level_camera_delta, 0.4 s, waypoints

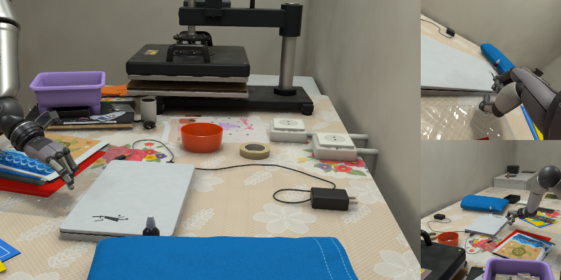R -259 390 785, 47 88 -5, 62 -37 -69, 0, tips 14 23 91, 17 32 58, 6 37 62, -11 76 93. Camera 430, 1 35 94, 100 -2 0

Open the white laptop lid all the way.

R503504499t500499500i500500500m500500500r498523498
